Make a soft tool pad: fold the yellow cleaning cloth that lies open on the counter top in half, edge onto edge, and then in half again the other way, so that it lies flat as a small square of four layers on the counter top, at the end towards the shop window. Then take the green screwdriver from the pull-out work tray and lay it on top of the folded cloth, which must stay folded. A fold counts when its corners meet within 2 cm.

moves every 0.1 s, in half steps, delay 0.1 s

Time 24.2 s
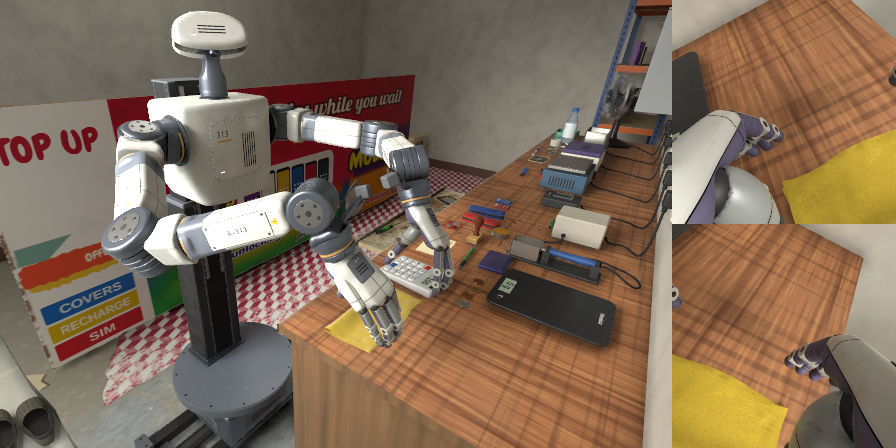C525 R516604385502595532578519440096t515488623i521605624m504607625r487607621l472602603e418579396 L541604416470595491423481560096t516512623i521394624m504394625r488393622l472396602e530558519

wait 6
R497500499497506499500t500505502i500496501r500495500l500499501 L495500522t500499500i500501501m500501500r500502500l500501501
R496498500496514500500t500509502i500492501m500495500r500494500l500496502 L492500548501502497500t499496501i500504501m500504500r500505500l500503502
R495498503493524499500r500494500 L488502581502502495500t499494502i500507502m500503500
R494496505490532498500i501495500m500490500r500494500l500494503 L481502600501504493500i500503501m500504500
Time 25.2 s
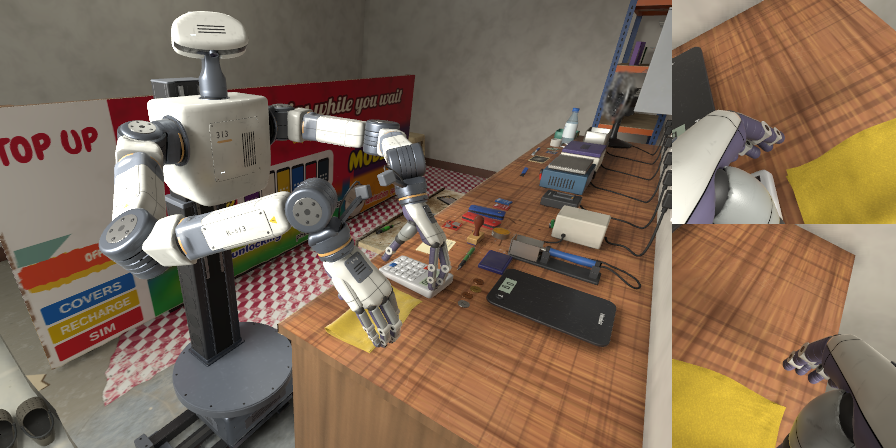C525 R516604385503595531575518437096t515491624i520601625m504606625r487603621l472601604e417579396 L540604420470595491423481561096t515510623i521396625m504395625r488396622l472397603e532559523

R493496503490536498500i501495500m500490500r500494500 L478502612501506493500t500496500i500500499m500505500r500503500l501503502
R492496502490536498500t501506500i500495500m500491500r500494500l500496502 L477502615503506492500t500497500m500505500r500504500l501504502
R492498502490536498500t500507500i500495500r500494500l500497501 L478502617503506492500t500497500i500499499m500505500r500504500e521496610
R493500503490536498500t500505499i500495500m500491500r500489500l500496502 L477502615503506492500t500496500i500503499m500505500r500504500l500502501e514494608
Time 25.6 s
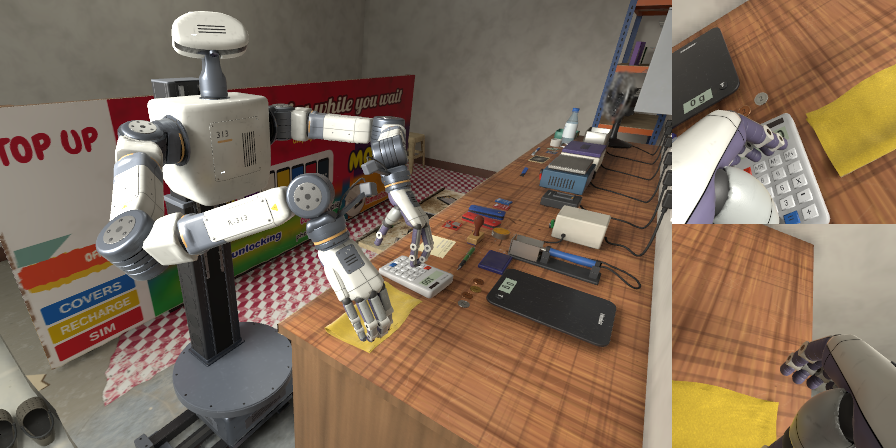C525 R515603385512597522557512418077t515500626i521593625m504593625r487595621l472594607e416580396 L536605443476597493424486563086t515504625i521404627m504402625r488401622l472401605e539559543

R493500503489536496500t500505499i500495500m500495500r500494500 L478500617503506492500i500503498m500505500r500504500l500503502e508490609
R494500505490536498500t500508499i500490500m500491500r500490500l500491501 L478502617503506492500t500497500i500493498m500505500r500504500l500504502
R493502503488536499500t500509500i500495500m500495500r500495500l500493501 L481504618503506492500t500497500i500489498m500505500r500504500l500504502
R495498504490536498500t500510500i500490500m500490500r500490500l500489500 L482504615503506492500t500492500m500505500r500504500l500505502
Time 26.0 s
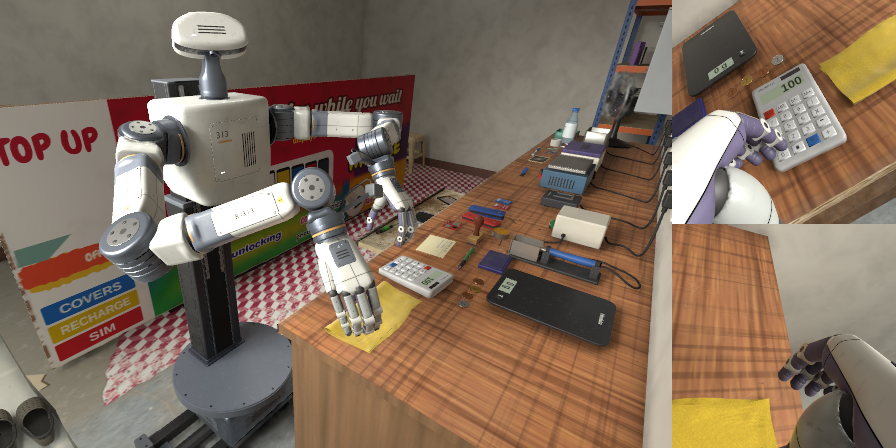C525 R514603385518598512535505406061t515508625i521584625m504584626r487584621l472586609e417582396 L532605466482598495425490566080t515500625i521402626m504408625r488406622l473406608e541558564

R495500504490536498500t500509500i500495500m500495500r500495500l500495500 L485506618503506492500t500497500m500505500r500504500
R495502504490538498500t500507500i500495500m500495500r500495500l500496500 L489510616503506492500t500493500m500505500r500509500l500504501
R493504503488536499500t500502500i500495500m500495500r500495500l500496500e522496509 L495514615503506492500t500498500m500505500r500504500l500504500
R493506503488536499500i500498500m500498500 L500518615503506492500t500492500m500505500r500504500l500504500
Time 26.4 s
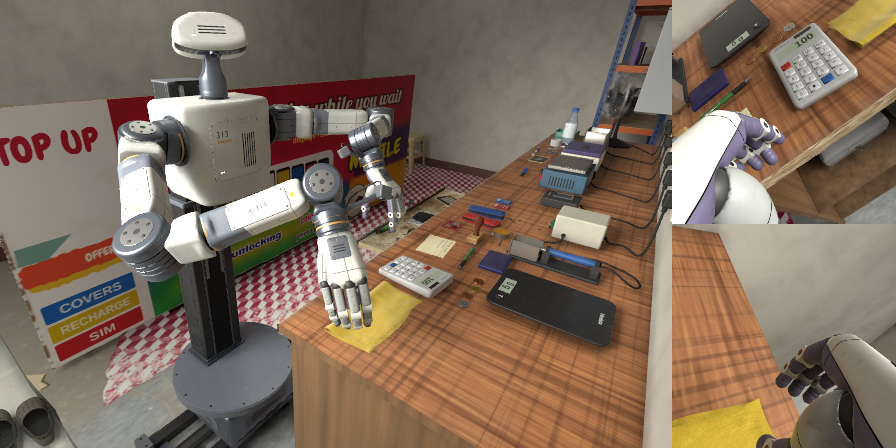C525 R513603386521598500510498401044t515518625i521577625m504577626r487577621l472579609e421583398 L530606489488599496427494568073t515493625i521397625m504414625r488413622l473412609e537559587

R490506503490534498500t500504499i500497499m500498499 L504522615502504495500t500498500m500505500r500505500l500504500
R491508504490534498500t500503500i500498500m500498500 L510524615502504495500t500498500m500505500l500504500
R493508503490534498500t500504499m500498500 L516526612t500498499r500505500
R495510504490534498500t500506499i500497500m500497500 L520528610500502496500m500503500r500504500l500503500
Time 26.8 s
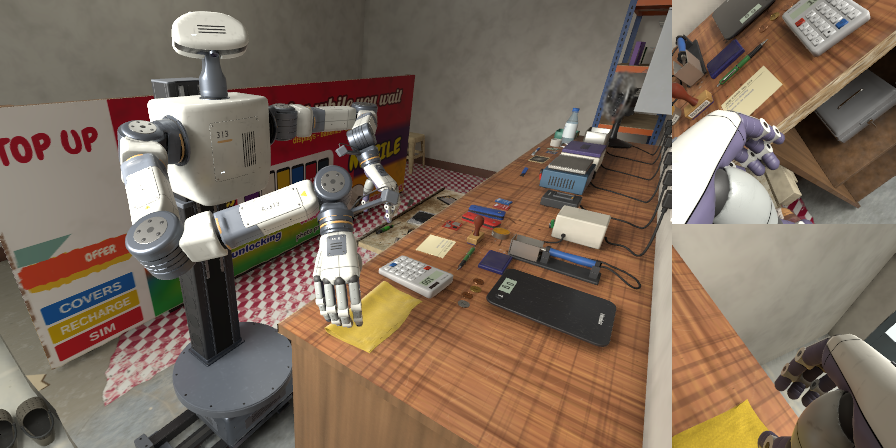C525 R511604386521597488487491401038t515521624i521574625m504574625r487573621l472576609e425583401 L531611512492600498429496571067t515490625i521397625m504420625r488419622l473417609e525559611

R495512504493532499500t500499500i500499500m500499500 L525532608501502497500t500497500l500502500
R497514504493530499500t500498500e523480507 L528534604502502495500t500496500m500503500r500503500l500503500
R496512502493530499500t500497501m500501500e519444493 L530534601503502496500
R496510502490530498500e522422490 L533536597500502496500t500496500m500503500r500502500l500503500e416486551
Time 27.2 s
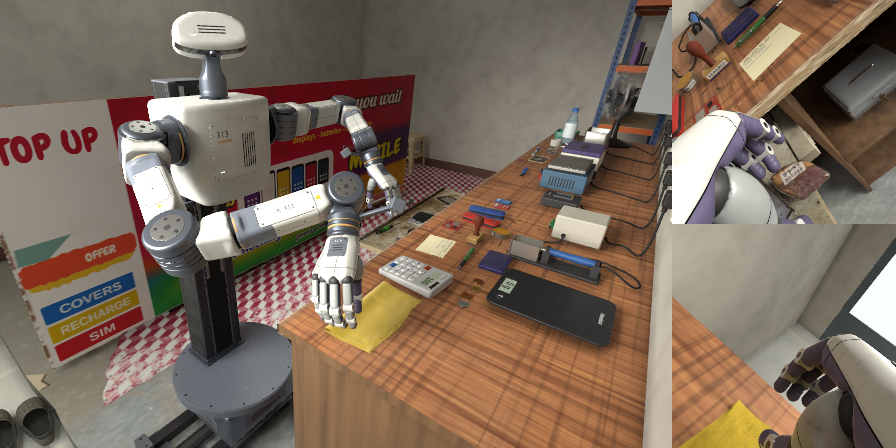C525 R510607386519596478466486407036t515521624i521572625m504572625r487573621l472576609e430583404 L536617533495600498430498572061t515486624i521397625m504423625r488423622l472420609e506556630

R496510502492528497500e524426495 L535536596501502497500t500497500e425488542
R496510502493528499500e527438505 L534536595500502496500t500499500i500504501m500501500r500494500l500494500e431488531
R498510501493528499500e529446510 L533536593t500495499i500507501m500502499e445484524
R498512501493526499500e529458515 L532536591500502496500t500497500i500512500m499502500r500504500l500504500e451482519
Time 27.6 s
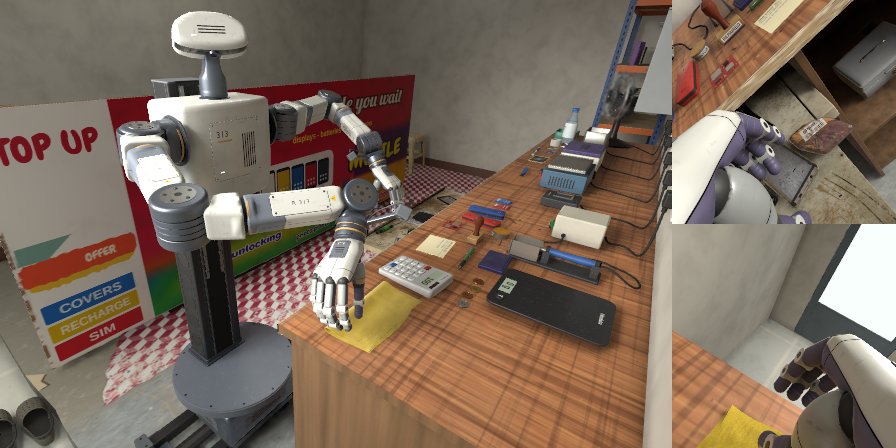C525 R509608386515594469448481417037t515521625i521572625m504573625r487573621l472576609e434570403 L543624551497600499431499573056t515483624i521399625m505425625r488421622l472419609e490553638

R498526501496516500500e519484511 L532536589501502497500t500497500i500511500r500505500l500504500e464484513
R496540502500508500500e508510507 L532532585503502496500t500498501i500510500m500502501r500505500l500504500e471486509
R496544502500502500500 L526526572503502496500i500512500m500501500r500504500l500503500
R498534501 L521520552i500511500l500504500
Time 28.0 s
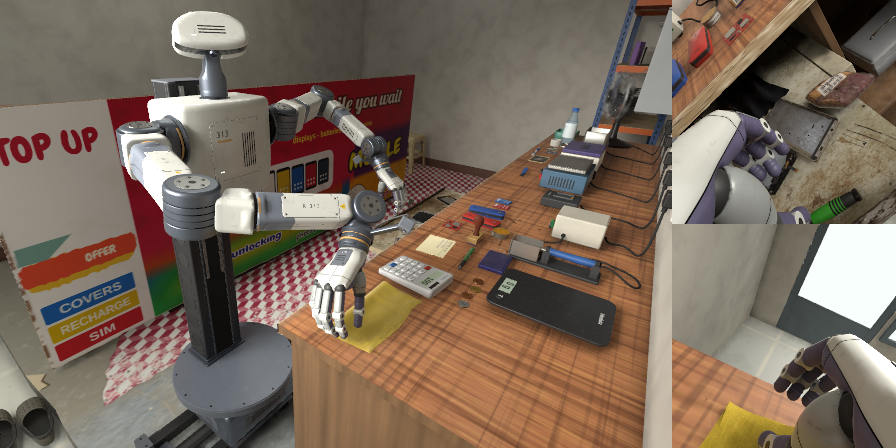C525 R509614386512593466440479423037t515521625i521572625m504573625r487573621l472576609e438565405 L549631568499600500432500573044t515479624i521413626m504428626r488424622l472422609e482550641

R500520500 L510512531499502498500i500511500
Lt500498499i500499500m500501500
Lt500493499i500500499m500502500
Rt498497500 Lt500499500i500502500m501500500
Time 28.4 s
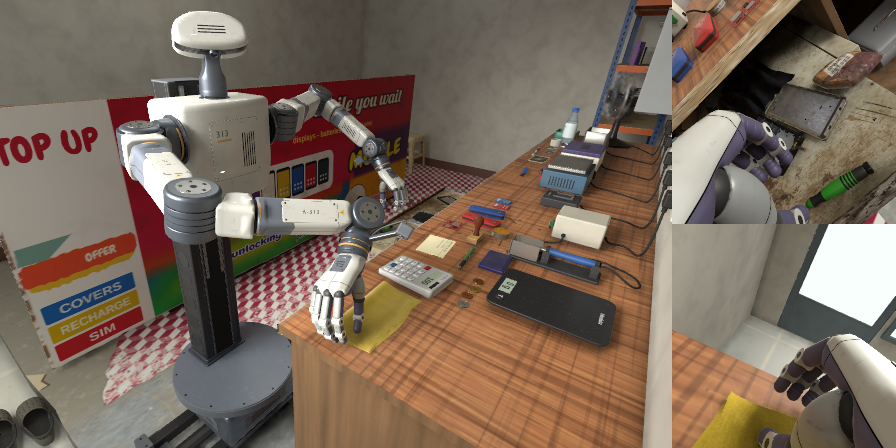C525 R509616387513593465440479423035t516523624i521572625m504573625r487573621l472576609e438568405 L551633574500600499433501574037t515477624i521422626m504429625r488428622l472426609e480549642

Lt500497500i500506500m500501500
Rt498496500 Lt500504500i500506500m500499500
hold
Rt497496500 L503500496
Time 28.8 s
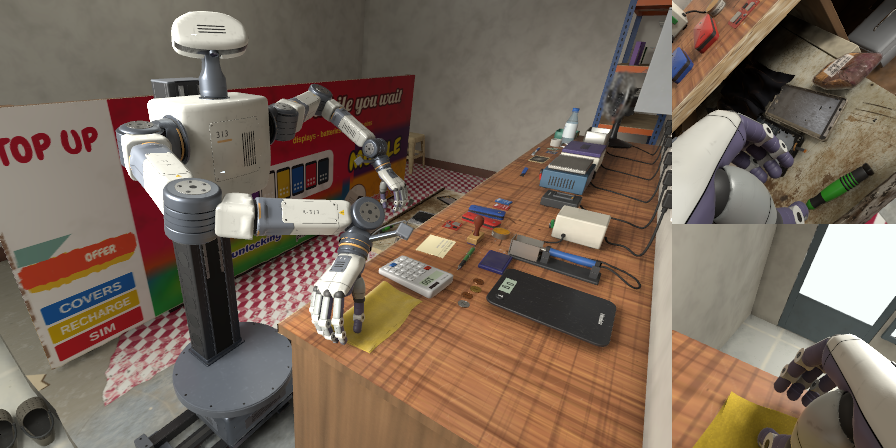C525 R509616387513593465440480423035t516522624i521572625m504573625r487573621l472576609e438568405 L551633574500600499433501574033t515476624i521427625m504429625r488428622l472426609e480549642

Rt497496501
hold
Rt497495501
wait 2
R493508490t496494501
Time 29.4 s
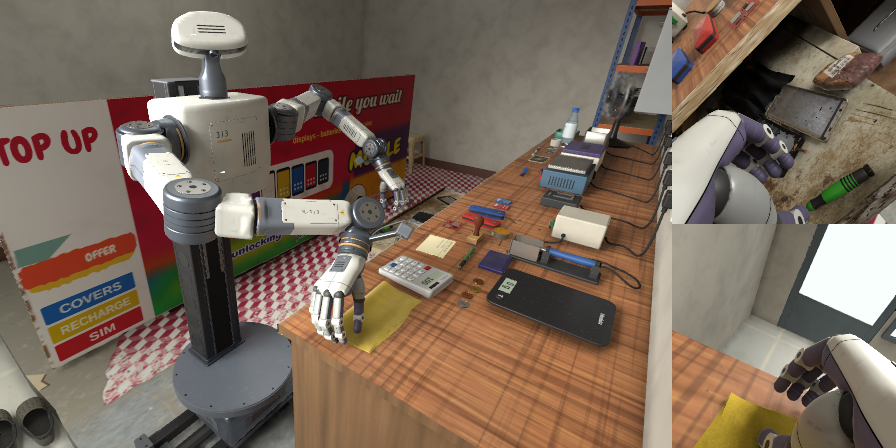C525 R509616387513593465440480423035t516522624i521572625m504573625r487573621l472576609e438568405 L551633573500600499433501574035t515478624i521428625m504428625r488428622l472426609e481549642

R486506480
R479506470
R475510466
R471510463t497501499
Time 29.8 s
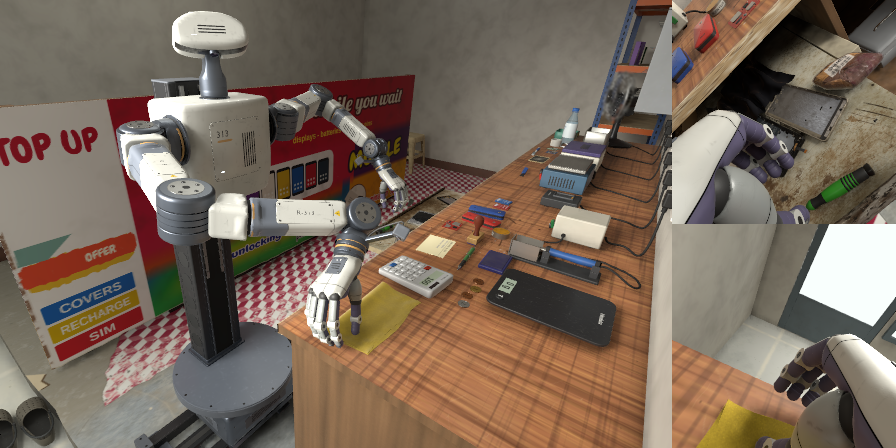C525 R506616383513593465440480423042t515516625i521572625m504573625r487573621l472576609e436567404 L551633574500600499433501574035t515478624i521428625m504428625r488428622l472426609e481549642

R470512461503500501500t497503499
R469514459512500492500t497504499e453500471
R469516457525500483500t497504500e439498465
R469518459532500478500t497504500
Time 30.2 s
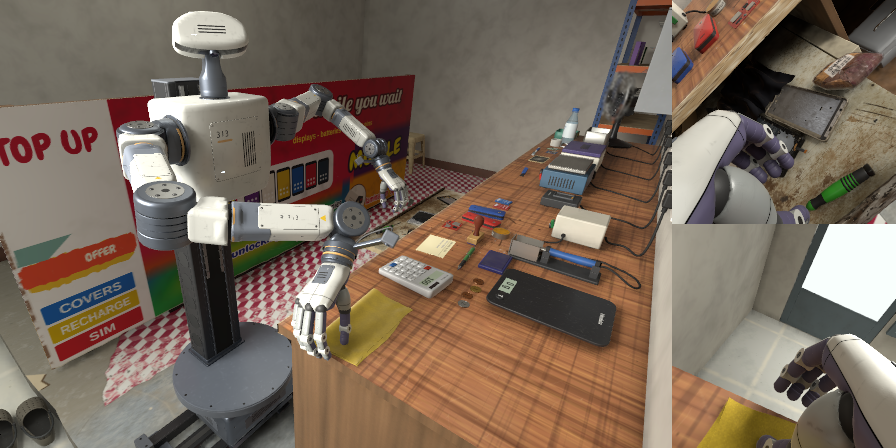C525 R502616378515594468439484422040t515517624i521572625m504573625r487573621l472576609e429567399 L551633574500600499433501574035t515478624i521428625m504428625r488428622l472426609e481549642

R472520465534500475500t497505500
R478520473534500475500
R483520479534500475500t498506499 L501500497
R491514486534500475500t498507499
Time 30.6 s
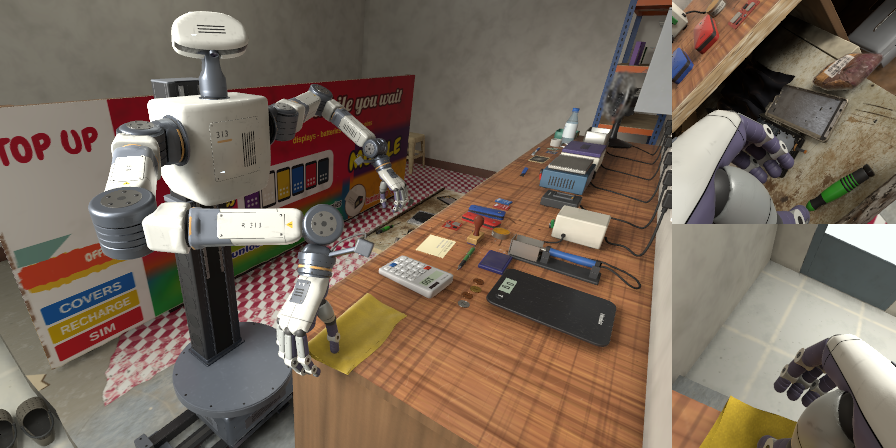C525 R497619372534594492439515422040t514517625i521572625m504573625r487573621l472576609e416568393 L551633573500600499433501574035t515478624i521428625m504428625r488428622l472426609e481549642

R494506492534500475500t499507499
R499502494534500475500t499506499
R503502496534498473500e461508492
R508504498534498473500t502498500
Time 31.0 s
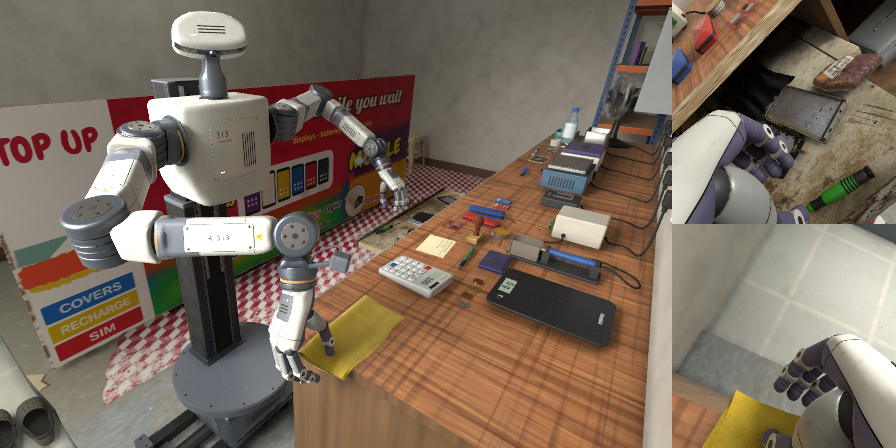C525 R497620371549586513444543429033t513524624i521572625m504573625r487573621l472576609e406571391 L551632573500600499433501574035t515478624i521428625m504428625r488428622l472426609e481549642

R511508499534500473500t502499501r500496500l500495500
R516510501534500473500t502503500i500498500m500499500r500497500l500497500
R519510502532500474500t501503500i500496500m500495500r500496500l500496500
R512504501521500483500t501504500i500496500r500496500l500495500
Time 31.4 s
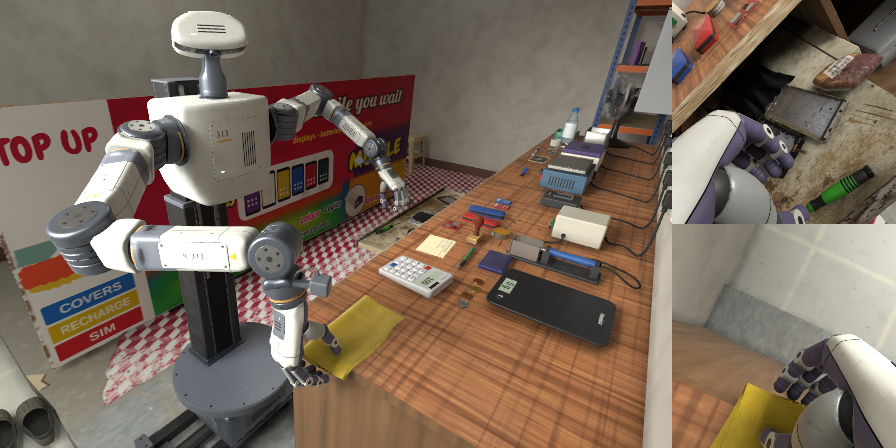C525 R500621372564570531455567441032t515525624i521571625m504572625r487570621l472572609e401574390 L551632573500600499433501574035t515478624i521428625m504428625r488428622l472426609e481549642

R504498498510500493500t500503500i500490500m500490500r500496500
R498494496i500496500m500495500r500496500l501495500
R498496496t500503500i500495500m500495500r500496500l501495500
R496498495t500503500i500497500m500497500r500496500
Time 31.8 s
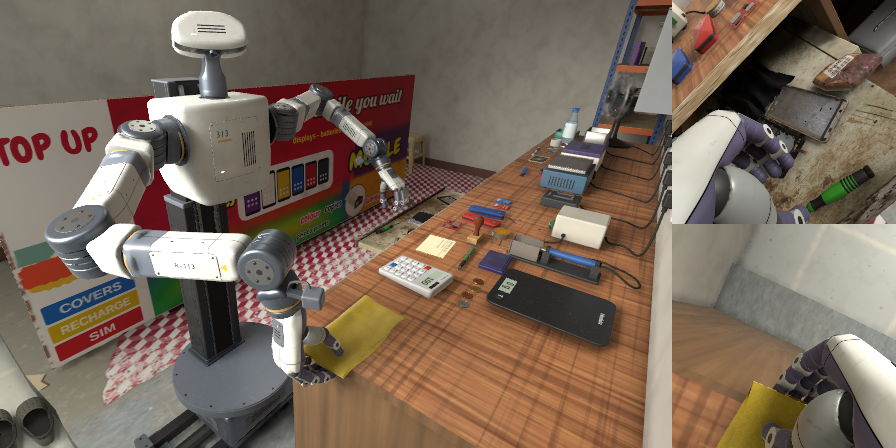C525 R501620372567565536458573447021t515528624i521564625m504564625r487566621l472567609e399576390 L551632573500600499433501574035t515478624i521428625m504428625r488428622l472426609e481549642

R495500494t500503500r500497500
R496500495t500501500i500499500m500499500r500497500l500498500
Rt500504499i500498499m500498499r500493500l500494500
Rt500502500i500499500m500499500r500499500l499500500
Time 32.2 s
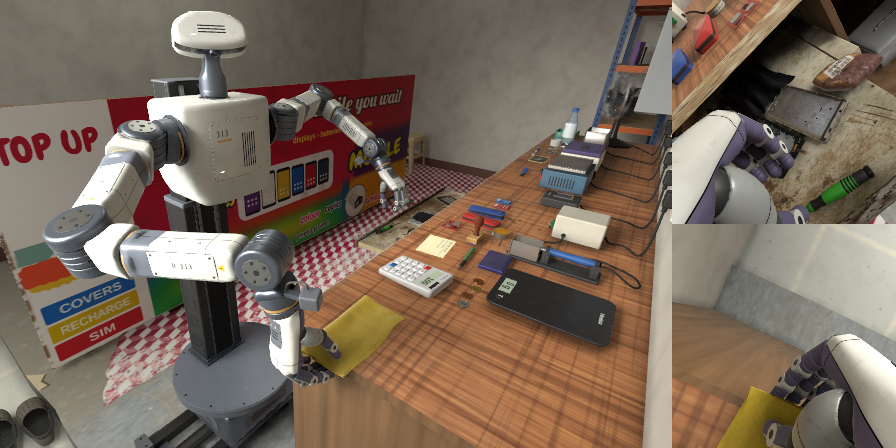C525 R500620371567565536458573446015t515531624i521561625m504561625r487561621l473563609e399576390 L551632573500600499433501574035t515478624i521428625m504428625r488428622l472426609e481549642

Rt500503500i500498500m500499500r500496500l500496500
Rt500502501i500497501m500496501r500495500l500495500
Rt500503500i500495500m500495500r500495500
Rt500504500i500495500m500495500r500495500l500494500
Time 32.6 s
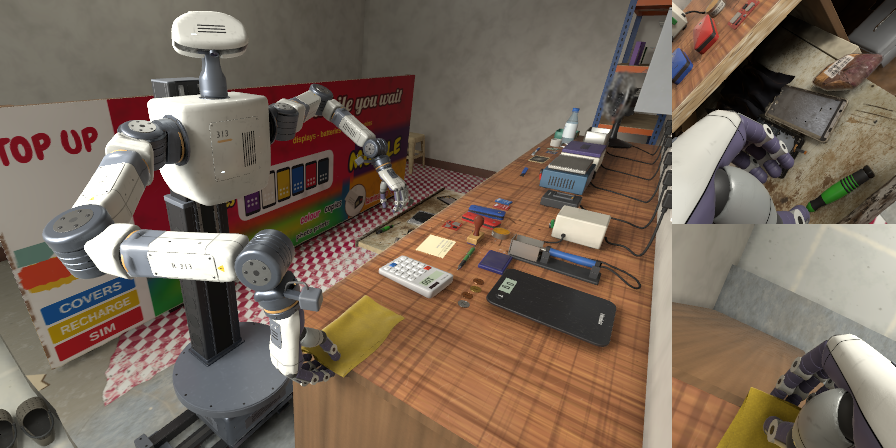C525 R500620371567565536458573446009t515534624i521558626m504558626r487555622l472557609e399576390 L551632573500600499433501574035t515478624i521428625m504428625r488428622l472426609e481549642

Rt500505500i500494500m500494500r500495500l500494500
Ri500495500m500495500r500495500l500494500
Rt500504500i500494499m500494500r500495500
Rt500505500i500494499m500494500
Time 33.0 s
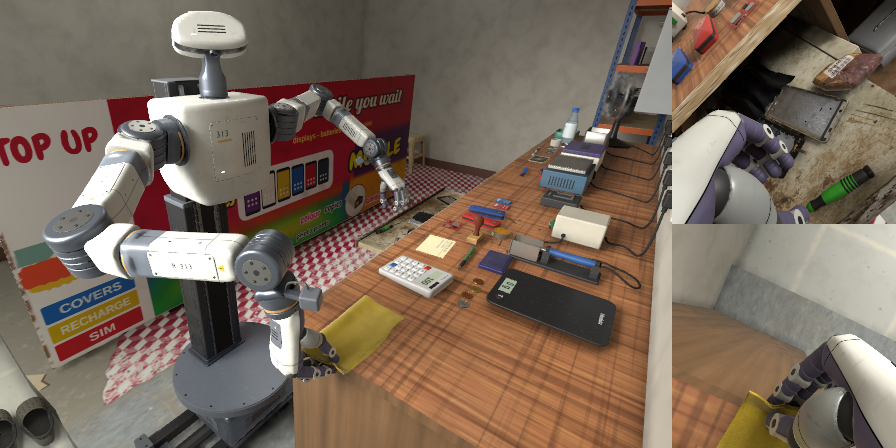C525 R500620371567565536458573446000t515538625i521553626m504552626r487549622l472550610e399576390 L551632573500600499433501574035t515478624i521428625m504428625r488428622l472426609e481549642

Rt500506500
Ri500497499m500498499
Rt500510497i499494498m500496498
Rt501511497
R501498502498500501500t501511496
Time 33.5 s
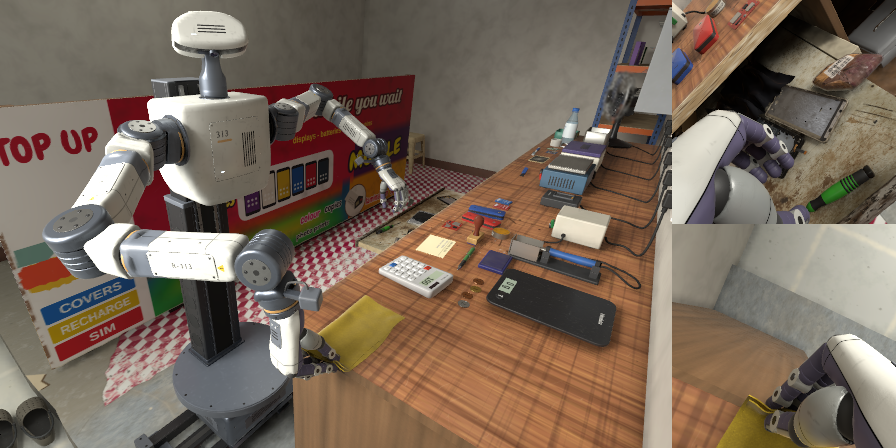C525 R500620371567565536458573446000t515538626i521551626m503549627r487547622l472549609e399576390 L551632573500600499433501574035t515478624i521428625m504428625r488428622l472426609e481549642

R502492504495500503500
R504482505490500507500
R509470509485500511500t501510497
R512460512481500516500
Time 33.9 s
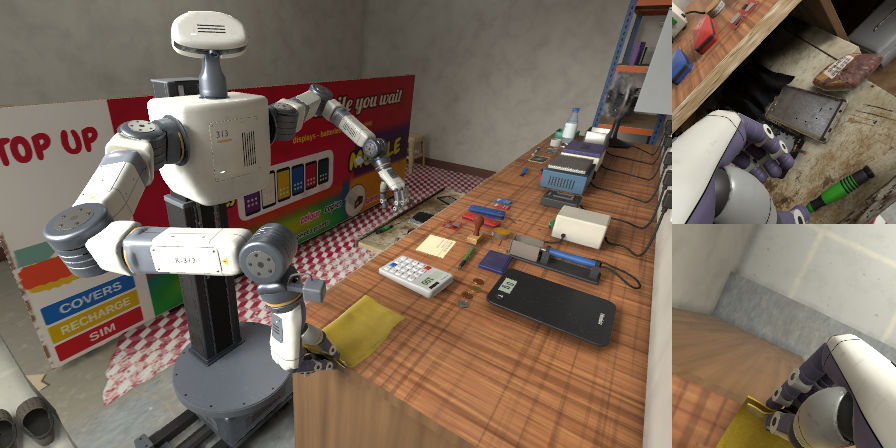C525 R500619371566567534457571444000t515537626i521550626m503548626r487548622l472549609e400575390 L551632573500600499433501574035t515478624i521428625m504428625r488428622l472426609e481549642

R512456516477500517500r501498499
R510464511482500513500
R504480505490500507500
hold
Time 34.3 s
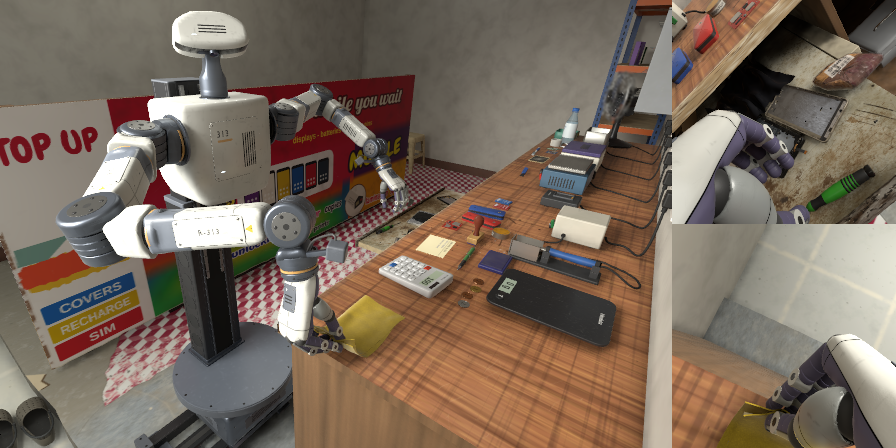C525 R502611374558578524450557435000t515537626i521550626m503548626r488547621l472549609e405570390 L551633573500600499433501574035t515478624i521428625m504428625r488428622l472426609e481549642

hold
hold
hold
R511488513492500506500
R518478524485502514500e537476507
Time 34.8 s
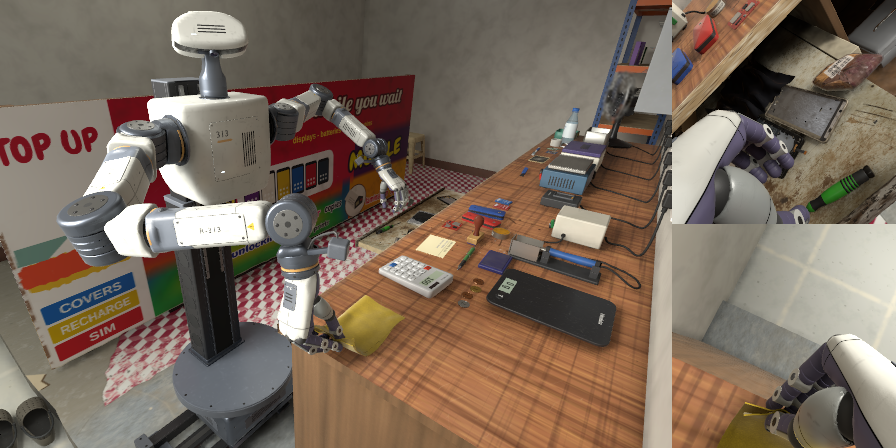C525 R502611373558578523450557435000t515537626i521550626m503548626r488547621l472549609e406570390 L551633573500600499433501574035t515478624i521428625m504428625r488428622l472426609e481549642

R529468537476502520500e557464513
R532468540473502522500e567468519
R538468546473502522500e577474527
R541474549473502522500e578474534
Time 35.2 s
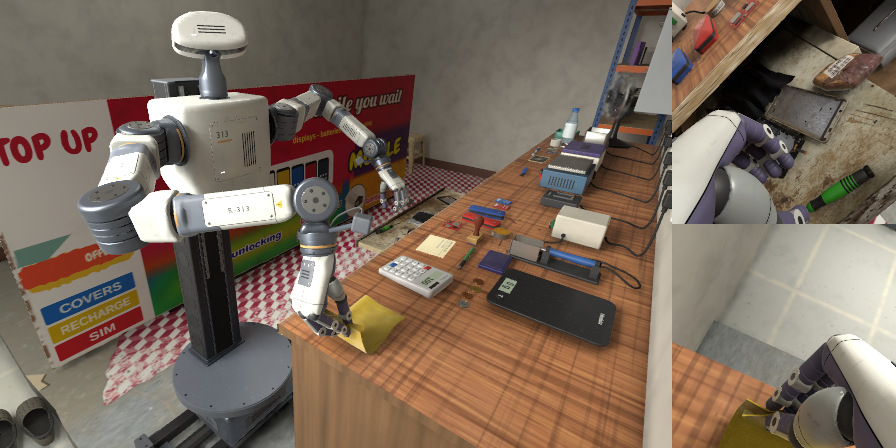C525 R507606379548587512443541429000t515537626i521550626m503548626r488547621l472549609e416564392 L551632573500600499433501574035t515478624i521428625m504428625r488428622l472426609e481549642

R542484551471502523500
R544492554471500523500
R543502553472500525500
R540508552472502525500
